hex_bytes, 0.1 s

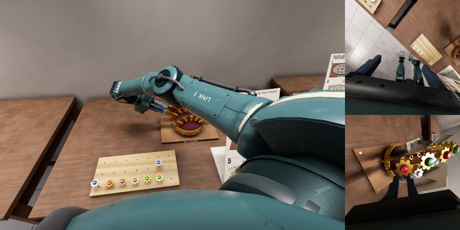R -45 469 498, 82 57 8, 57 -82 6, 21. L -408 155 143, 0 100 0, 81 0 58, 110. Base. Head -36 46. Camera 639, 0 72 70, 100 0 0

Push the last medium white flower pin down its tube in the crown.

8017FE7C2800800800D00800800800800800800000800800800800800
